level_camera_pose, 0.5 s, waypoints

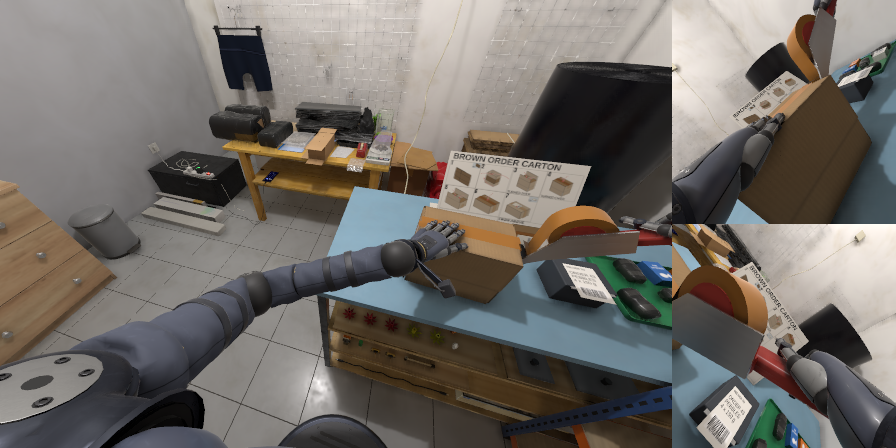R 676 359 315, 24 94 25, 4 -27 96, 0, tips 65 96 80, 21 40 79, 5 41 75, -12 40 70, -28 41 65. L 271 486 386, 35 90 28, -69 45 -57, 30, tips 55 -104 75, 26 -144 97, 4 -154 101, -18 -145 97, -40 -123 85. Base. Head 17 43. Camera 1397, 0 68 73, 100 0 0
R669590329524594525504473596000t500500500i500500500m500500500r500500500l500500500 L568622346535590528431545443030t500500500i500500500m500500500r500500500l500500500 B500500500 E500500

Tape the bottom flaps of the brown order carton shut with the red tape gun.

R669594329526593524503474597000i500501493m500501494r500501496l500500498 L567625346531592525429540442015t501501501i501504504m502507508r501506506 B500500501
